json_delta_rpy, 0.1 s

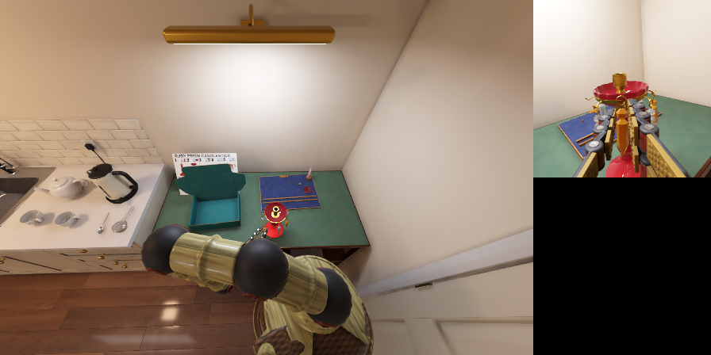R 375 52 217, 54 -84 -4, -84 -54 -5, 15. Base. Camera 47 170 1079, 58 -24 -78, -38 -93 1

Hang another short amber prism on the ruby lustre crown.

{"arm": {"position": {"x": -1.4, "y": -3.2, "z": -5.9}, "rotation": {"roll": -1.1, "pitch": 0.1, "yaw": 1.4}, "grip": 0.00}}
